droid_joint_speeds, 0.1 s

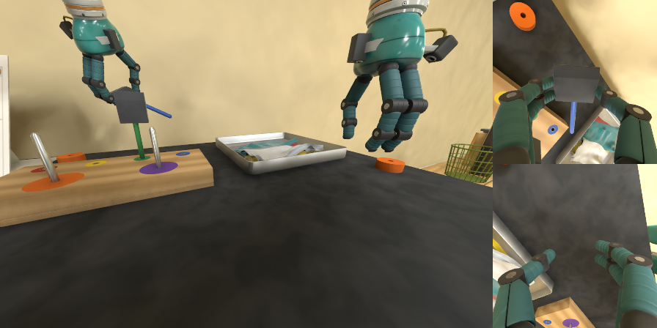R joints 98 70 -59 115 96 -96 -112, 457 -188 111, 1 1 -100, -100 0 -1, 61, tips 0 -39 146, 12 39 147, -12 39 147. L joints 89 66 -37 90 -117 96 19, 650 314 185, 46 11 -88, 86 -32 40, 57, tips 0 38 145, 12 -36 147, -12 -36 147. Torso joints 408. Base. Head 0 20. Camera 192 0 157, 94 0 -34, 0 -100 0

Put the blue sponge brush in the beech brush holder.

[0.00, 0.00, 0.00, 0.00, 0.00, 0.00, 0.00, 0.52, 0.000, 0.000, 0.000, 0.000, 0.000, 0.000, 0.000, 0.000, 0.000, 0.06, 0.05, -0.11, 0.51, -0.33, -0.04, -0.01, 0.67, 0.000, 0.000, 0.000, 0.000, 0.000, 0.000, 0.000, 0.000, 0.000, 0.000, 0.000, 0.000, 0.00, 0.00, 0.00]
